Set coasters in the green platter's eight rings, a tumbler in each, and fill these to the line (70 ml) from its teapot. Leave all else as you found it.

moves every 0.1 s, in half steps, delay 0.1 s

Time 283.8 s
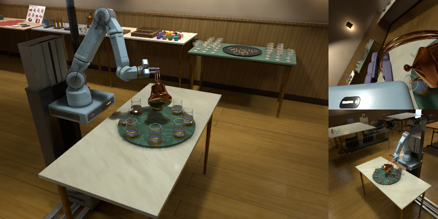C528 R493630621597504522515562423010e417555637

hold
hold
R500498500496500499500
hold
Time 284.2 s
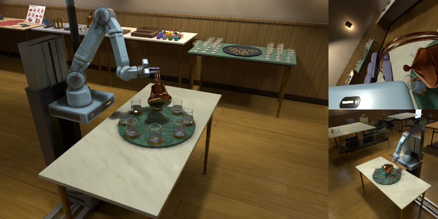C528 R493630622597505522515561422011e417555637

hold
hold
hold
hold
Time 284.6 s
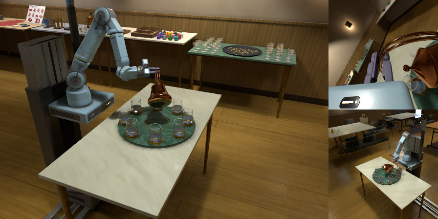C528 R493630622597505522515561422011e417555637

R497496506
R497494510
hold
R500498504
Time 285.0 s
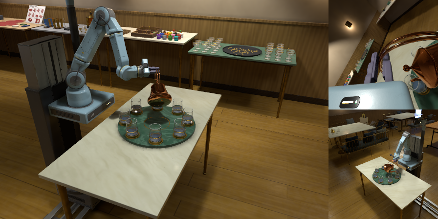C528 R493629623597505522515561422011e416554637

hold
hold
hold
hold
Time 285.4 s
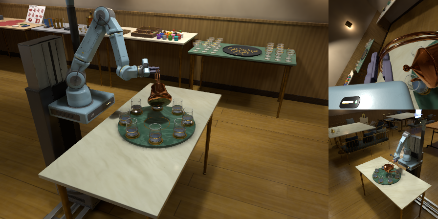C528 R493630623597505522515561422011e416554638

hold
hold
hold
hold
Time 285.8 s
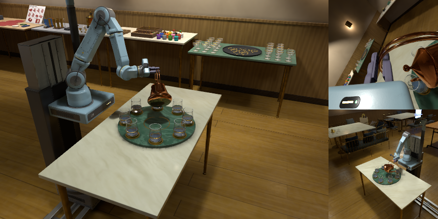C528 R493630623597505522515561422011e416554638

hold
hold
hold
hold
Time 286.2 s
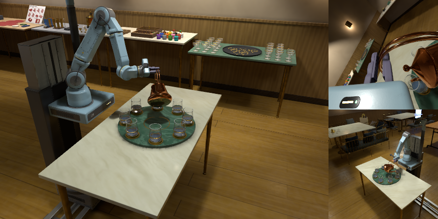C528 R493630623597505522515561422011e416554638

hold
hold
hold
hold
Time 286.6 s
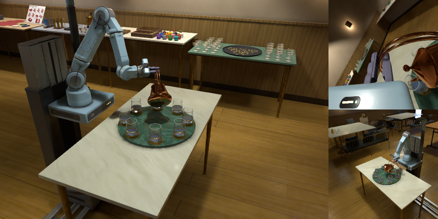C528 R493630623597505522515561422011e416554638

R498496502
hold
hold
hold
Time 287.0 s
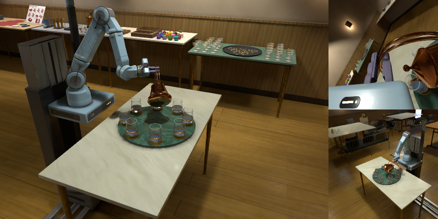C528 R492629624597505522515561422011e416554638

hold
hold
hold
R500500498500500498500e507504505
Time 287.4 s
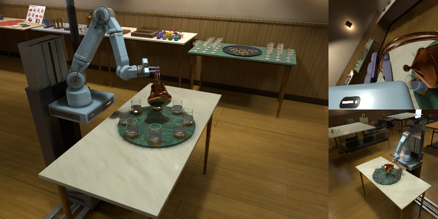C528 R492629623597505522515561422011e416554638

R502502484512500501500e515510494
R504504469525500503500e520514481
R503502471531500502500
R500500486531500502500
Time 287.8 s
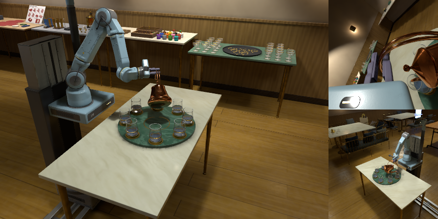C528 R493630619597503523514571431011e419556636

R501500490533500504500
R502502486533500504500
R502504480529500503500
R501504478522500501500
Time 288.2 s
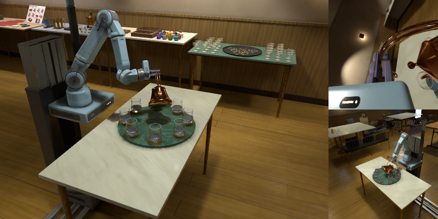C528 R493631616597499523512588454007e422558632

R502502484512500501500
hold
hold
hold
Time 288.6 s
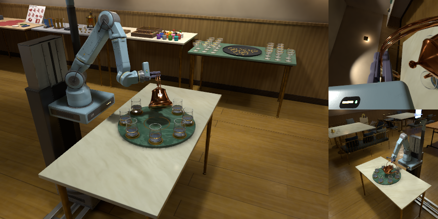C528 R494632614597498523511591460006e423559630

hold
hold
hold
R498498500500500500500
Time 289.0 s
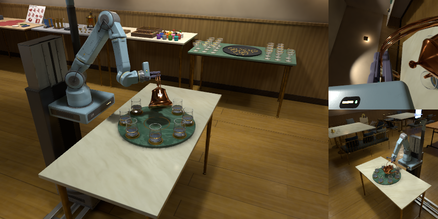C528 R494632614597498523511591460006e423559630

hold
R500498500
hold
hold
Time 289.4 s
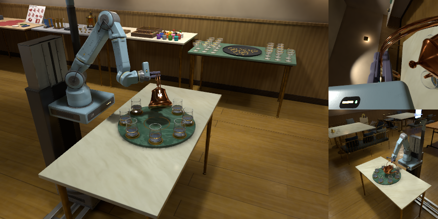C528 R494632614597498523511591461006e423559630

hold
hold
hold
hold
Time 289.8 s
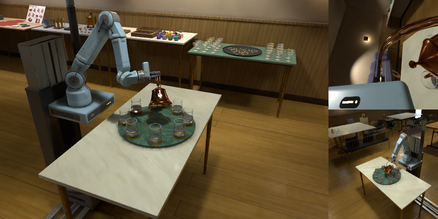C528 R494632614597498523511591461006e423559630

hold
hold
hold
hold
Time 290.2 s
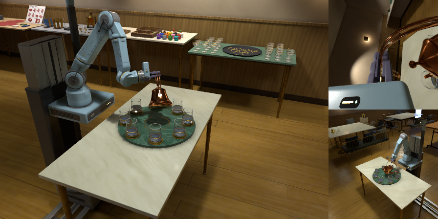C528 R494632614597498523511591461006e423559630

hold
hold
hold
R501494512486498500500
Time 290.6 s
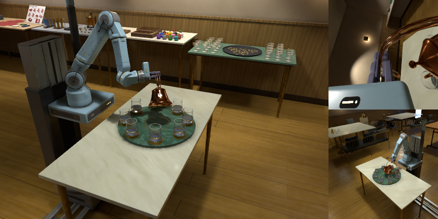C528 R494632614597498523511591461006e423559630

R503488522476498499500
R500486530471498497500
R496488531471500497500
R495490527478500499500
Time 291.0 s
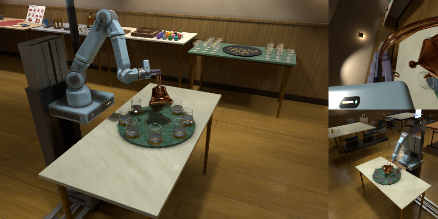C528 R494630619597502524512582445006e419556634

R498494514
R502502486506500499500
R506508465522500501500
R505510461525500503500
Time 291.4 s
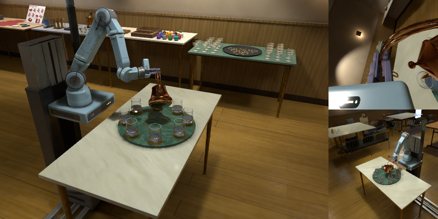C528 R494630619597502524512583446007e418556634

R503508471518500502500
R500502486510500499500
R500500496502500500500
hold
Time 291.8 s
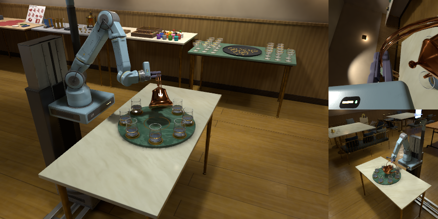C528 R494632614597500525511590458006e423558630

hold
hold
hold
hold
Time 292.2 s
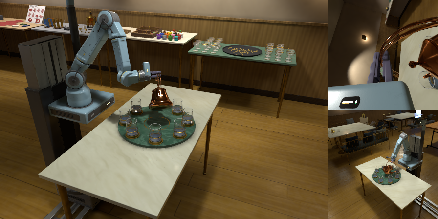C528 R494632614597500524510590458006e423558630

hold
hold
hold
hold
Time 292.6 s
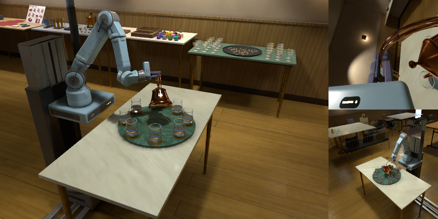C528 R494632614597500524510590458006e423558630

hold
hold
hold
hold
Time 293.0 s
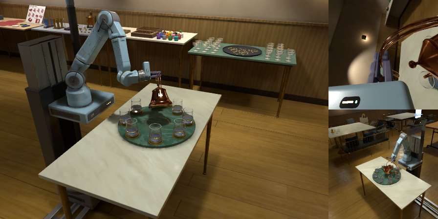C528 R494632614597500524510590458006e423558630

hold
hold
hold
hold
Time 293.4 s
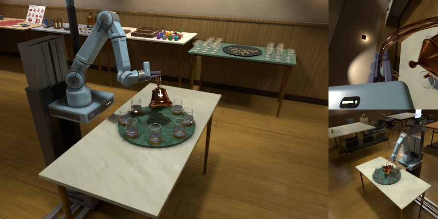C528 R494632614597500524510590458006e423558630

hold
R499492492502498500500
R498488484506496501500
R497492476510494503500
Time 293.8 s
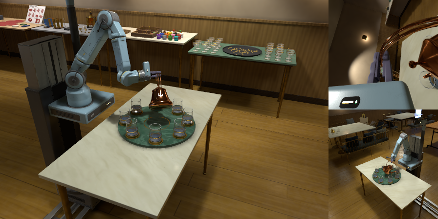C528 R494631613597500525510591460006e422558629

R496500470515494504500
R497506460521492506500
R494510454525488507500e521520461
R494512452527486509500
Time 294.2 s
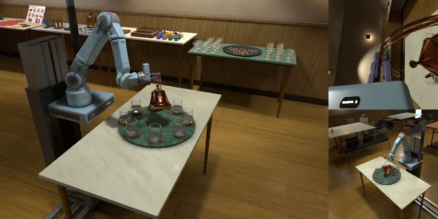C528 R494632605595500531508596474006e424559623

R494514454529486508500
R494514454529488508500
R495516456529488510500
R493516461531486510500
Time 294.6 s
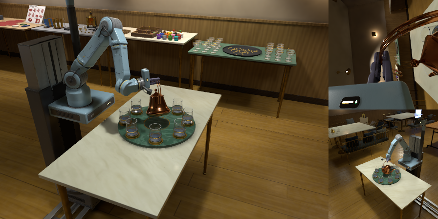C528 R492635595591499540503600497006e428564613

R493516459531486510500
R494518454529486508500
R494518452527488509500
R494520450523490507500
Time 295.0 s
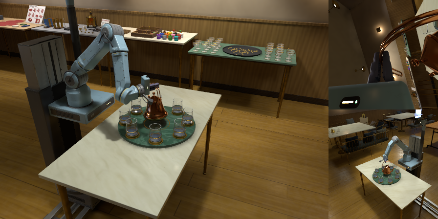C528 R491639586587494549495598520006e431571601

R494520452519492506500
R496518464515496504500
R497516476510498503500
R499508490506498501500
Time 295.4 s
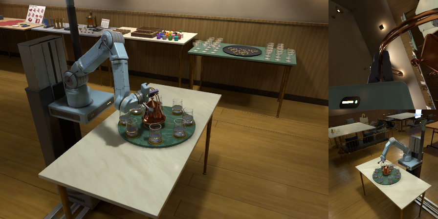C528 R490644577585492553490594531006e433578590

hold
hold
R500498502502500502500
R500498500504500501500
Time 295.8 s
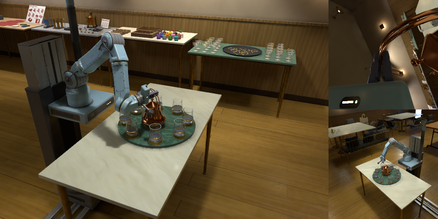C528 R490645576584491553489594533006e433579588

hold
R500500500
R500512504504498503500
R499522506509496505500
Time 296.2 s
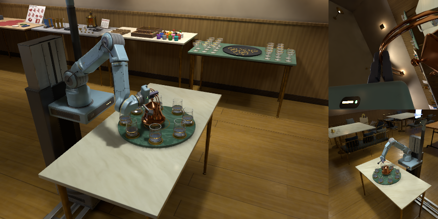C528 R490646576584491553488593534006e434580588

R499524504
R498522500502500502510
R500512500500500500503
R498508500498500500510
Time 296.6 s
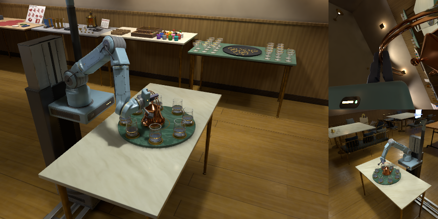C528 R490650577584491554487592536010e435583586

R500504500
R500502502498500498516
R500502502498500498500
R498502500498500498508
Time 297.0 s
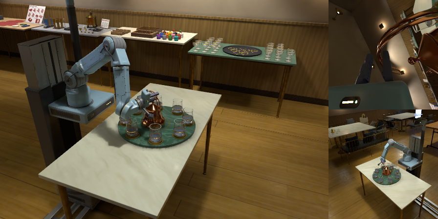C528 R490651577584491554488593535025e435583586

R498502500496500499500
R500502500496500497500
R498502498494500497500
R498502498491502495500
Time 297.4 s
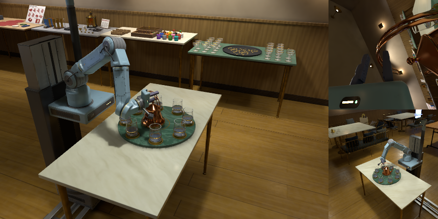C528 R490651577583491554489594532032e435584585

R498502498491502495500
R498502498491500495500
R496502499493500495500
R494502497493500495500
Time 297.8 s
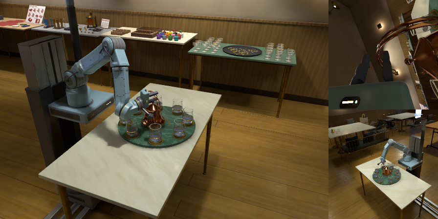C528 R489652577583492554493596526032e435584584

R478504487496500497500
R461498475
R458466473
R465432478
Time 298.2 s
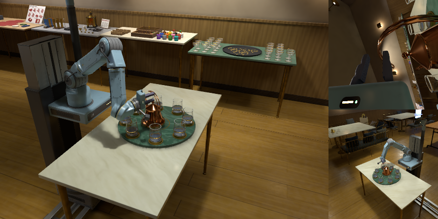C528 R483651573584491554495597523032e431583580

R480410488
R494408497
R500424502
R500446500
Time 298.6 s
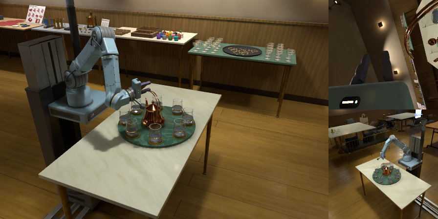C528 R480633571583491555495597523032e423571585

R502474498
hold
R500500500
hold
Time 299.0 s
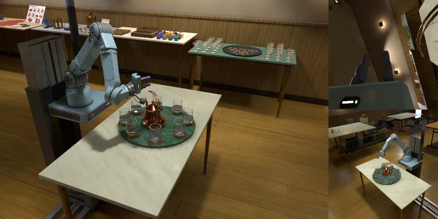C528 R480628571583491555495597523032e420567589

hold
hold
hold
R502502500
